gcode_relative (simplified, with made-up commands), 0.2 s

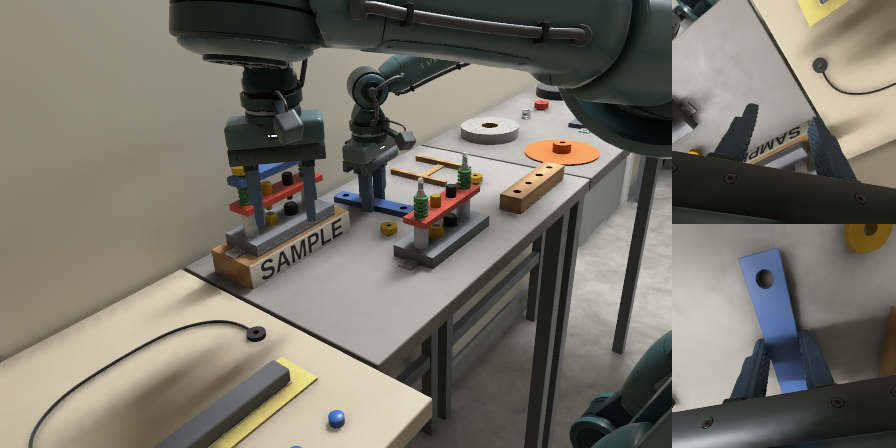R 549 -30 13, -1 0 -100, -10 99 0, 30. L 430 289 152, 0 0 -100, 71 71 0, 51. Base. Camera -59 717 456, 61 -65 -45, -75 -66 -7

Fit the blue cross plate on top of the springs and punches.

T1 G91 G1 X0.0 Y0.0 Z0.0 A0.0 B0.0 C0.0 S0.4
